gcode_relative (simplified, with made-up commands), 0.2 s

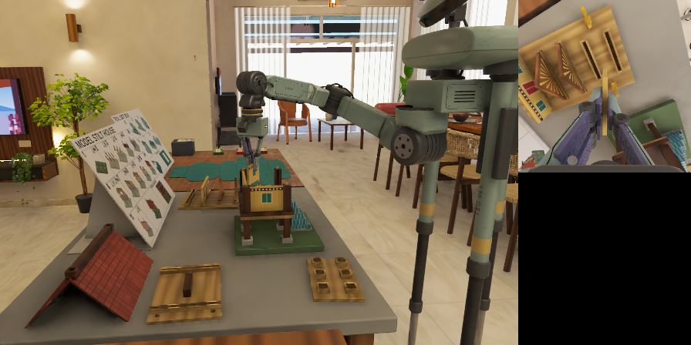R 682 -118 131, 0 -1 -100, -90 44 -1, 5. Base. Camera 742 996 384, -7 -97 -24, -100 7 -2

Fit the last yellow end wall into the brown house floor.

G91 G1 X-1.3 Y20.4 Z17.8 A-0.1 B0.1 C-8.4 S0.0
